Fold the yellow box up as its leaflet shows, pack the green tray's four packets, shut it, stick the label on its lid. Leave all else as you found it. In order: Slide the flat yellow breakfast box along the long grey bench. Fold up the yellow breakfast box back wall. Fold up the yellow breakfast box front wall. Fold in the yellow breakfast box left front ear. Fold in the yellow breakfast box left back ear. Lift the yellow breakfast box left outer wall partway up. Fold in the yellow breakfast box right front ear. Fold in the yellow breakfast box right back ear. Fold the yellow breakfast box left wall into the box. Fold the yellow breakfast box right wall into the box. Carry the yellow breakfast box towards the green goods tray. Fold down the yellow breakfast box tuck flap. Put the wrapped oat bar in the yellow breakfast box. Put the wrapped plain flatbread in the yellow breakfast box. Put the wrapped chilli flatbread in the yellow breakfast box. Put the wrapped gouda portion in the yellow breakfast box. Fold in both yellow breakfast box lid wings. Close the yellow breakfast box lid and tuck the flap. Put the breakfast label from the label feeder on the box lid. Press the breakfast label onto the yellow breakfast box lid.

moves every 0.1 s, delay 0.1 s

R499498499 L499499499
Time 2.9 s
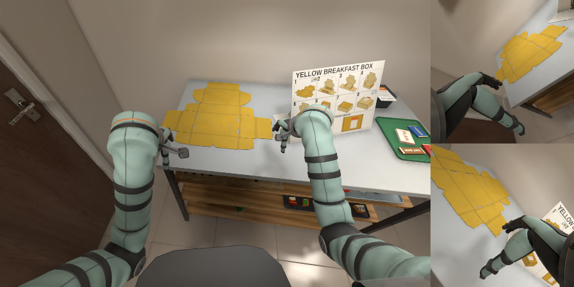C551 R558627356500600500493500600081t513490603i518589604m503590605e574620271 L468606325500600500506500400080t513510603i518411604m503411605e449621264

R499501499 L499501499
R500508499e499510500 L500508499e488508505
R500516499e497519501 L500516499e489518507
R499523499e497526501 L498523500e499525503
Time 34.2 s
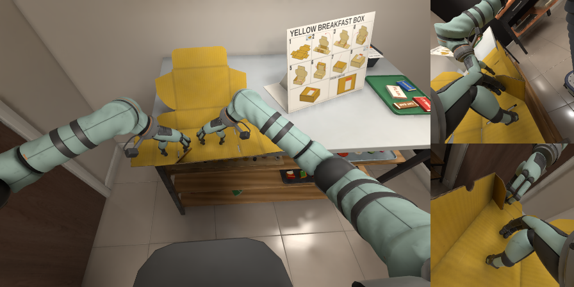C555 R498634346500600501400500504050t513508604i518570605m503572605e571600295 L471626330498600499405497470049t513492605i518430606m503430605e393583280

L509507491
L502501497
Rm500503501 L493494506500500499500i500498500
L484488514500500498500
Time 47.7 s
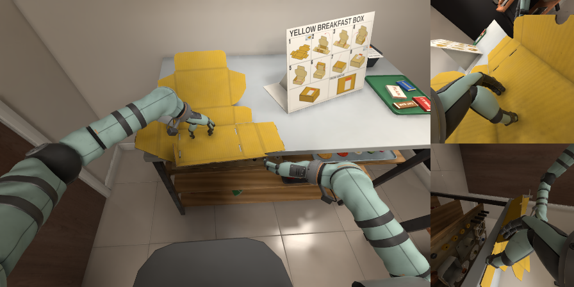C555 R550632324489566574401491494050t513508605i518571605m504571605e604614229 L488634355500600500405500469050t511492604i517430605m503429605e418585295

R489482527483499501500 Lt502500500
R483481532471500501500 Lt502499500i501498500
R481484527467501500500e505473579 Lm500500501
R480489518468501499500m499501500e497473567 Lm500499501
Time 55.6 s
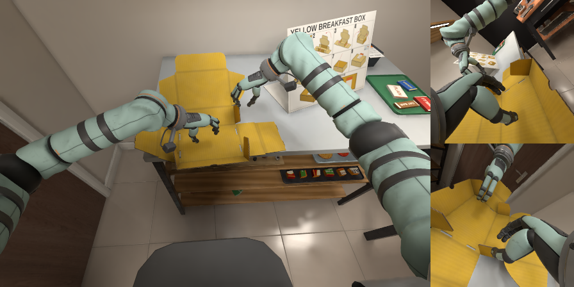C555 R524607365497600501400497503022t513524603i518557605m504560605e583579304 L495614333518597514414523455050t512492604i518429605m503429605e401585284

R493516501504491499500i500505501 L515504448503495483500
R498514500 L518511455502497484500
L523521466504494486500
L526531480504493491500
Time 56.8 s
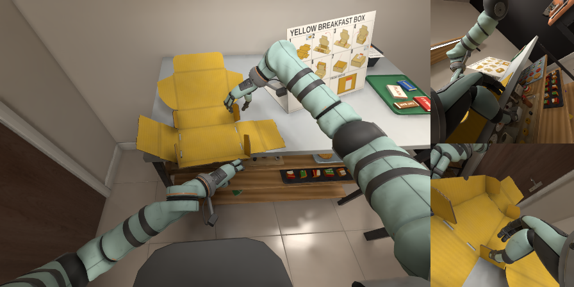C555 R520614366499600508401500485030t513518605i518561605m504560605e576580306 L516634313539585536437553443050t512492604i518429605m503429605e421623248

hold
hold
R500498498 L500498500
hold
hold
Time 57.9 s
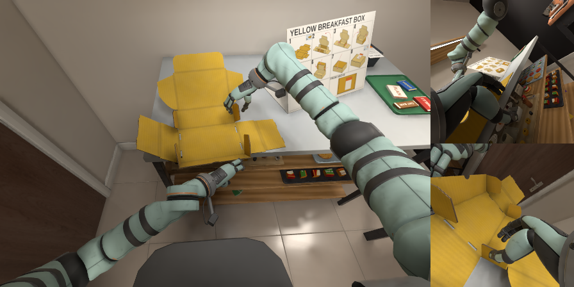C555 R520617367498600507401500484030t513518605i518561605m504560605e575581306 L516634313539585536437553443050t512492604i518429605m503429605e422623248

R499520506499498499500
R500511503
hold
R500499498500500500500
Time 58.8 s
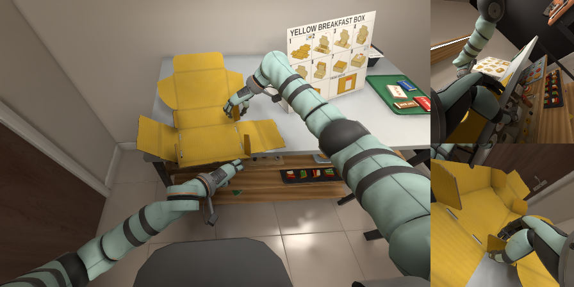C555 R520624370499600505402500482030t513518605i518561605m504560605e569581307 L516635313539585536437553443050t512492604i518429605m503429605e422623248

Ri500495500m500495500
Rt500506500i500494500m500495500
Rt500505500i500494500m500495500
Rt500505500i500494500m500495500
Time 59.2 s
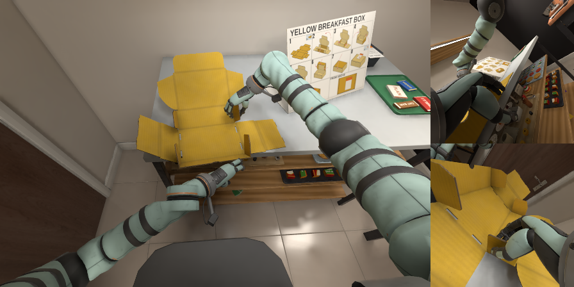C555 R520624370499600505402500482015t513526605i518553606m504553605e569581307 L516635313539585536437553443050t512492604i518429605m503429605e422623248

Rt500505500i500494500m500495500
Rt500506500i500494500m500495500
Rt500506500i500494500m500494500
Rt499506500i500494500m500494500
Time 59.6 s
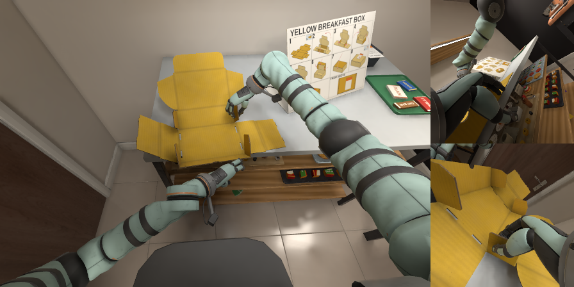C555 R520624370499600505402500482004t513531605i518547606m504548606e569581307 L516635313539585536437553443050t512492604i518429605m503429605e422623248

Rm500494499
Rt501516493i499489495m500496497
Rt504530483i498481489m500492494
Rt506539473i497475484m500489492
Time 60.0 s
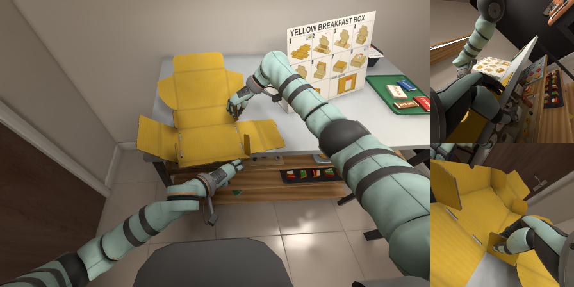C555 R520624370499600505402500482000t513534605i518544605m504544605e569581307 L516635313539585536437553443050t512492604i518429605m503429605e422623248

Rt506537475 L501499501500499500500
Ri497474484m500487493 L505498507500497500500
L509498513500496500500
L508498512
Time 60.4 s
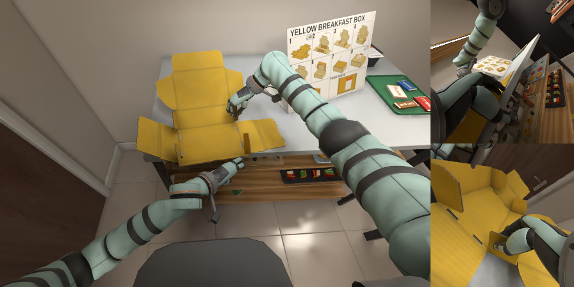C555 R520624370499600505402500482000t513535604i518544605m503544605e569581307 L518634316538585537439553441050t512492604i518429605m504429605e426624249

L504497509
R500498497503500500500 L500494507
R500499494506500501500 L499491506
R501501490513500502500 L499490506
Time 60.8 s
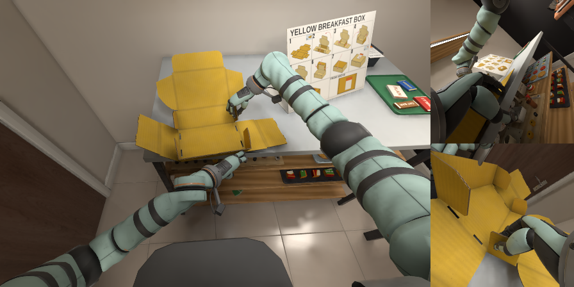C555 R520624369499600508402500482000t513535604i518544605m502544605e570581306 L519633320538585537439553440050t512492604i518429605m503429605e427623251

R502503485520500504500 L499491507
R503506482526499505500e531540463 L498492507
R503509481530499506500e525543456 L498494507m500501500
R503510483529500506500e518540454 L499496505
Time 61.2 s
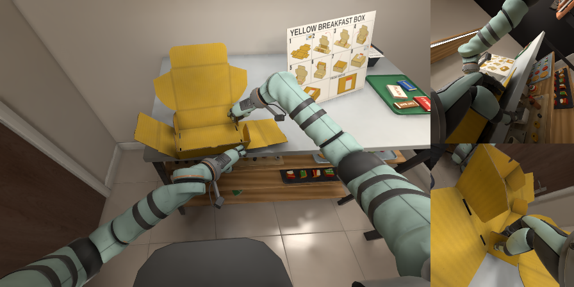C555 R521627364492589545402500482000t512535604i518544605m502544605e585599290 L518630324538585537439553441050t512492604i518429605m504429605e426621256

R502511486526500505500 L499497502
R501509490519500503500
R501507493513500502500 Lm499496500
R500506496511500502500
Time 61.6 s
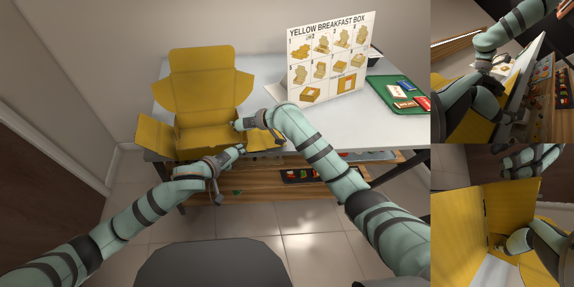C555 R522629361488572568402500482000t512535604i518544605m502544605e588608279 L518630324538585537439553441047t512492604i518429605m504434605e426621257

R500505497510500502500 Lm498493500
R500503498507500501500
R500502499 Lm498494500
Lm499495500
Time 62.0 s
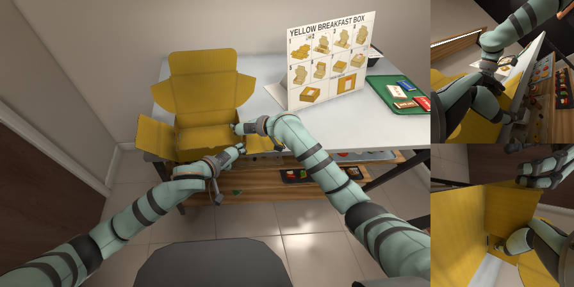C555 R522630360486564576402500482000t512535604i518544605m502544605e588612273 L518630325538585537439553441049t512492604i518429605m503430605e427621257

Lm499495500
hold
L499499499
L495499491
L488498482
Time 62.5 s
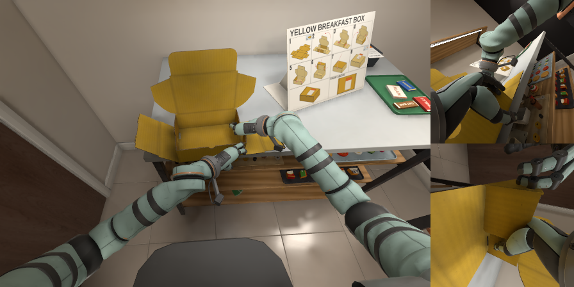C555 R522630360486564575402500482000t512535604i518544605m502544605e588612273 L518630324538585537439553441051t512492604i518429605m503427605e426621256

L474497476500502499500m500501500
L461496476501506498500m501503500
L453496481502509497500
L450495487501510497500m501502500
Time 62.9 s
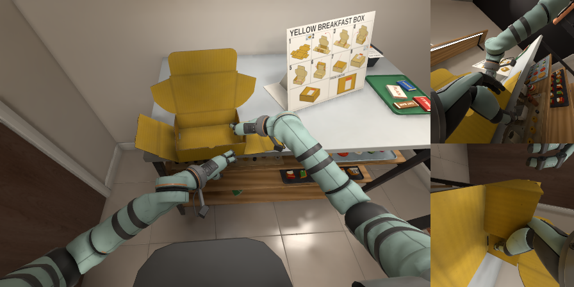C555 R522630360486564575402500482000t512535604i518544605m502544605e588612273 L508629316540584536438554443051t512492604i518429605m503427605e414620250

L449494490501510498500
L449494490502511498500m500501500
L449495490502512497500
L449495491501511497500
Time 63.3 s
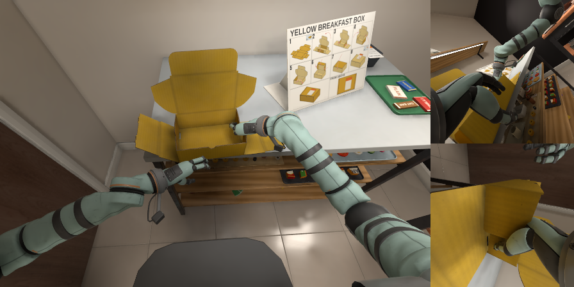C555 R522630360486564576402500482000t512535604i518544605m502544605e588612273 L486627310548582532432558455050t512492604i518429605m504429605e386601250

Ri497473483 L448494492501510497500
L447494494501510497500e478425512
L447494498501509497500e488442506
L448495502501509498500
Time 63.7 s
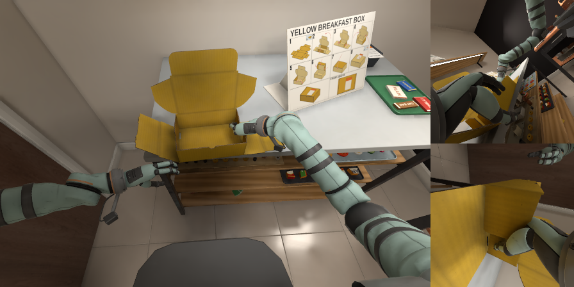C555 R522630360486564576402500482000t512535604i518544605m502544605e589612273 L464625307557578526429562467050t512492604i518429605m503429605e371568254

L450496511501507499500
L453498520500505499500
L459499529
L464499536
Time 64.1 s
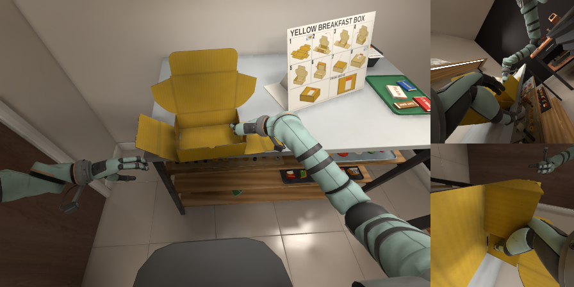C555 R522630360486564576402500482000t512535604i518544605m502544605e589612273 L442623311561576521428565475050t512492604i518429605m503429605e369556255

L473499542
L482499547
L492498550
L501496549
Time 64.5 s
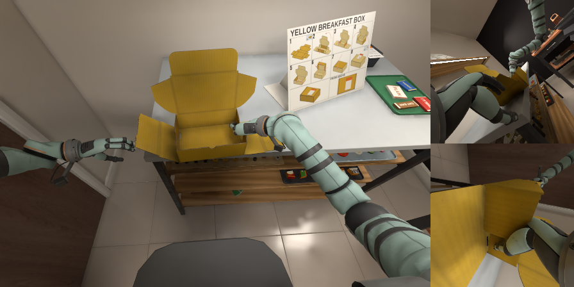C555 R522630360487564576402500482000t512535604i518544605m502544605e589612273 L430624329562576520428565475050t512492604i518429605m503429605e373559264

L510493537
L514491522
L510493509
L504496502
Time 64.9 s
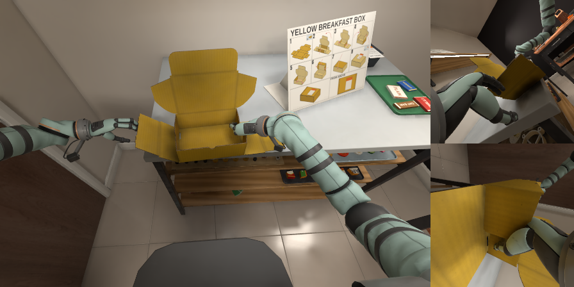C555 R522630360486564576402500482000t512535604i518544605m502544605e589612272 L433622345562576520428565475050t512492604i518429605m503429605e380562274

hold
hold
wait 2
L502499499
hold
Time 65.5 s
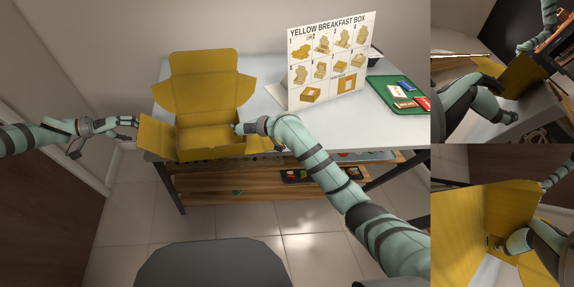C555 R522630360486564576402500482000t512535604i518544605m502544605e589612272 L434621345561576520428565475050t512492604i518429605m503429605e380562274

hold
hold
L520484502503501498500
L539472505506501496500e504493508
L545473507507503498500
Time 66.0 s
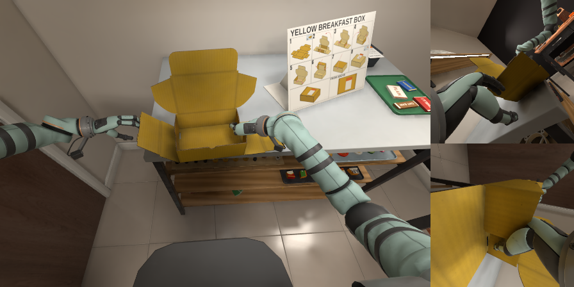C555 R522630360487564576402500482000t512535604i518544605m502544605e589612273 L437619346563575521429566477050t512492604i518429605m503429605e381561275

L544481507507504502500
L543489507507504506500
L541495506507504508500
Rt506536476i498472482 L536501505505502511500
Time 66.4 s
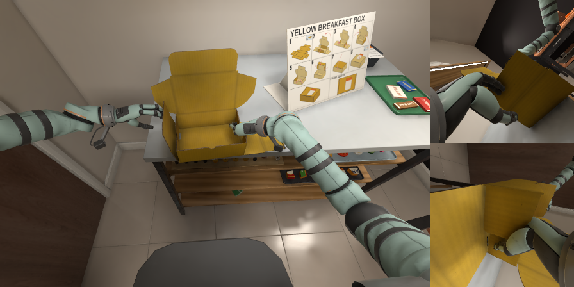C555 R522630360486564576402500482000t512535604i518544605m502544605e589612273 L456611350562574526426566487050t512492604i518429605m503430605e384559280

L531506504504500514500
L526510501503498518500
L520512500502496521500
L515515501502494523500i500497500
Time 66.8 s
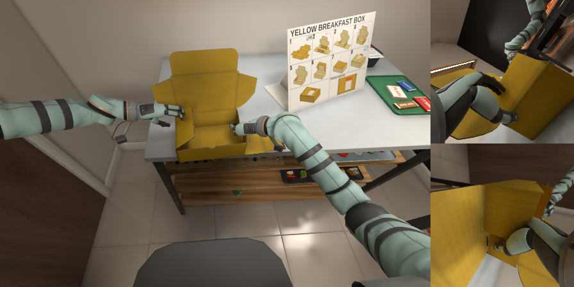C555 R522630360487564576402500482000t512535604i517544605m502544605e589612272 L469614352546583530414550492048t512492604i517432605m503429605e391554287

L510517502502493524500
L505516501502493523500
L501514500502494520500i501499501
L499509500501496512500
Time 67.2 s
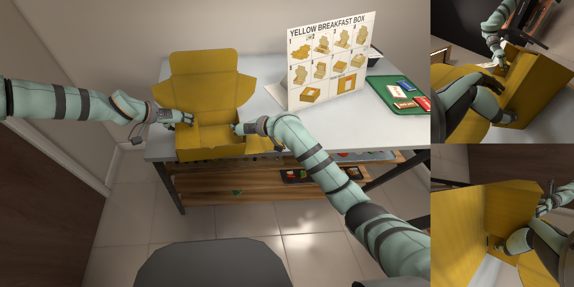C555 R522630360487564576402500482000t512535604i517544605m502544605e588612273 L472622353513593536403520484050t512492604i517428605m503429605e401541295

Li501501501
L499500499500500501500i500502500
Li500503500
L500499500i500504500
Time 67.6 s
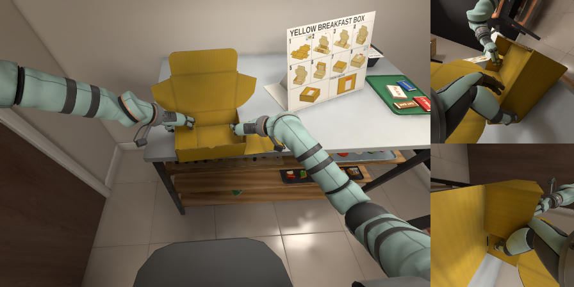C555 R522630360486564575402500482000t512535604i517544605m502544605e588612273 L471624353502593537402510481051t512492604i518426606m503429605e407536298

L501499500t501497500i500499500m500503500
L502501502501500502500t501495500m500505500
L502504504502500504500
L501506503502499505500t500496500m500499500
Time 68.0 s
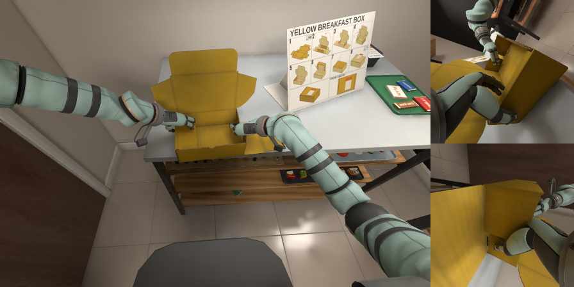C555 R522630360486564575402500482000t512535604i517544605m502544605e588612273 L472624353501593537402509481048t513490604i518426606m503431605e408536298

L501507500503498505500t500494500i500504500m500502500
L500507499503498505500
L499507499502498505500t501494499
L499506499501498504500t501493499i500504500m500504500
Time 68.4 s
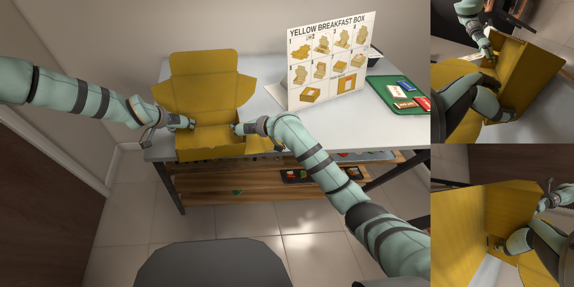C555 R522630360486564575402500482000t512535604i517544605m502544605e588612273 L472627354493591541402502479044t512487605i518428606m503432605e412536300

L498506498501499503500t501492499i500504500m500505500
L498504498501499502500t501492499i500505500m500505500
L498503498500499502500t501490498i500506499m500506499
L498503499t501490498i500506499m500506499
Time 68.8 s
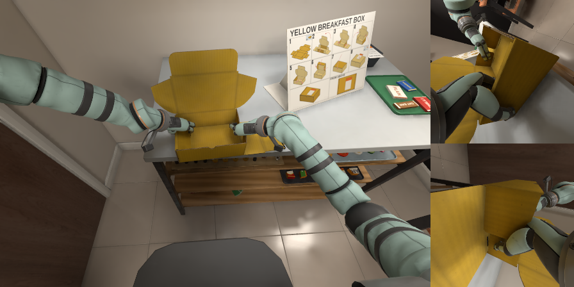C555 R522630360486564575402500482000t512535604i517544605m502544605e588612273 L471630354488590543403498477035t512482604i518432606m503436605e414535301

L498502499t502489498i500506499m500507499
L497501498t502489498i500506499m501507499
L497500498500501498500t502489498i500506500m501507499
L497499499t502488497i500506499m501508498
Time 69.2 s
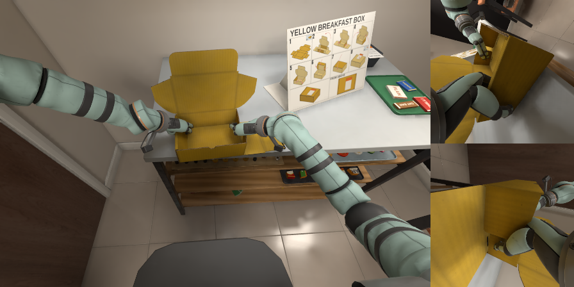C555 R522630360486564575402500482000t512535604i517544605m502544605e588612273 L469631354487590542403497477024t512476603i518438605m503440605e414536301

L497499499501501498500t502488497i499506499m500508498
L497499499501501498500t502487496i499508498m500510497
L496498499500501498500t502486496i499509498
L496498499500501498500m500511496
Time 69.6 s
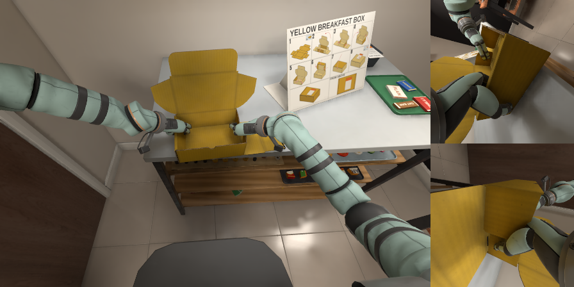C555 R522630360486564575402500482000t512535604i517544605m502544605e588612273 L468631353491590543402500479020t513473603i517440605m504441605e410538300

L497498500501501498500t501486496i500510498m500512496
Lt501486495i500511497m500513496
Lt501485495i500511498
L499498500t501484494i500511497m501513496
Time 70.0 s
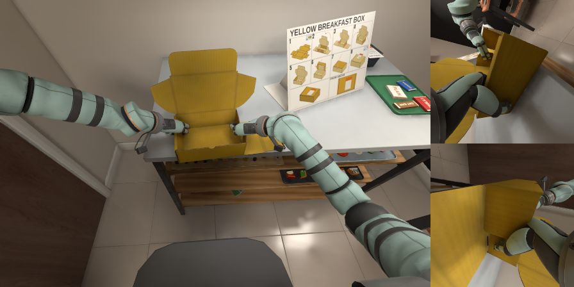C555 R522630360486564576402500482000t512535604i517544605m502544605e588612272 L467631353493590544402502480013t513469602i517444604m503444605e407540298

Lt501483493i500510497m501512495
Lt502482493i500511497m501513495
Lt502482492
Lt502482492i499509497m500512495
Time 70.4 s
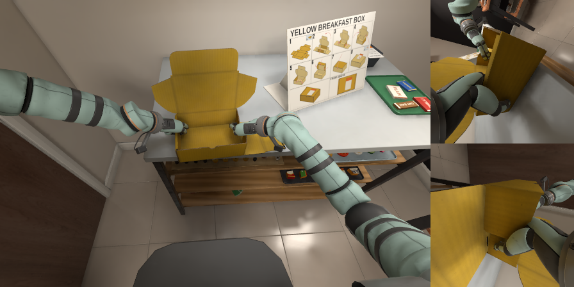C555 R522630360486564576402500482000t512535604i517544605m502544605e589612272 L467631354493590544402503480004t513466602i518449603m504448604e407540298

L501500499501499500500t502481491m500512495
L501502498504499502500t501487495i499505499m500510496
L501504498506499503500t501488495i500503499
L501507498506499503500t502487495
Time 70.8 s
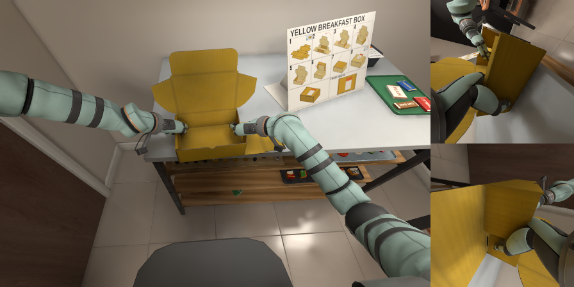C555 R522630360486564576402500482000t512535604i517544605m502544605e589612272 L467631353492588546402502480004t513466602i517450603m504449604e407540298

L501510498505499503500i500504499
L500511499t503488496i500503499m500509496
L500511499t503487495i500504499m500505499
L500512499
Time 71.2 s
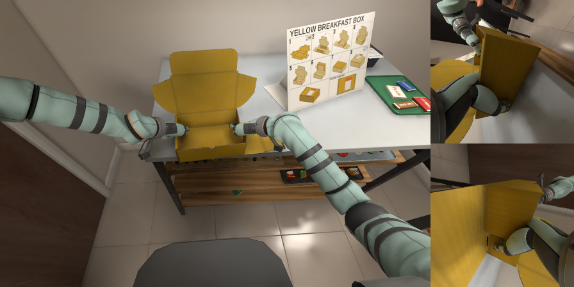C555 R522631361486564576402500482000t512535604i517544605m502544605e588612273 L467633354489585552402500478005t511467603i517450603m504450604e407542299

L499512499t504487495i500503499
hold
L499509500t504488495i500502499
L499505500t504488496
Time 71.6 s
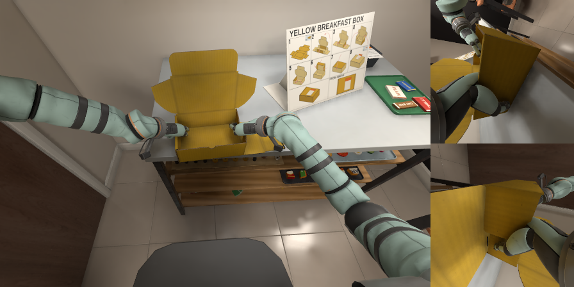C555 R522631361486564575402500482000t512535604i517544605m502544605e588612274 L467633354488585551402500478005t510468603i517450603m504450605e407543300

L499503500
hold
Rt505536477
hold
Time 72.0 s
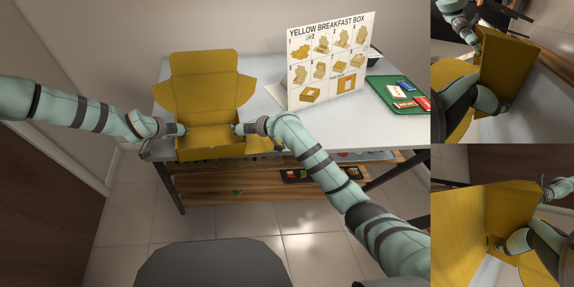C555 R522630360486564575402500482000t512535604i517544605m502544605e588612273 L467633354488585551402500478005t510468603i517450603m504449605e407542299

hold
Rt502520491i499484493m502493497
Rt501500500i500499500m500499500
Rt500499500i500501500m500501500
Rt500499500i499502500m499502500
Rt500499499i500502499m499502499
